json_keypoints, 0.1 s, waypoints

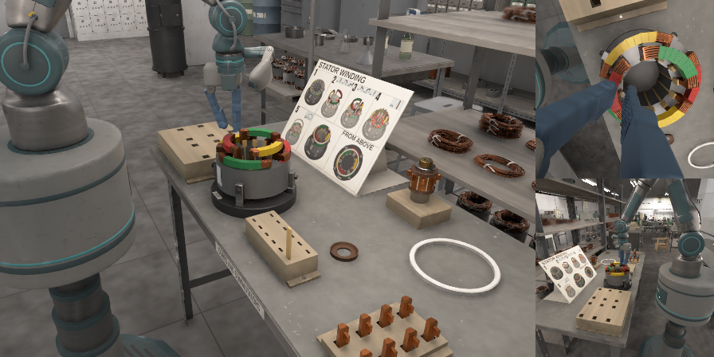R 376 -213 199, 1 -1 -100, 65 -76 1, 13. Base. Camera -292 -941 567, 65 60 -46, 68 -74 0
{"arm": {"points": [374.8, -212.1, 318.5, 365.3, -200.9, 198.3, 386.7, -226.0, 198.8]}, "base": [0.0, 0.0, 0.000]}

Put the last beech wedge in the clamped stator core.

{"arm": {"points": [355.8, -254.9, 362.9, 345.7, -243.5, 242.7, 367.4, -268.4, 243.1]}, "base": [0.2, 0.9, 0.000]}
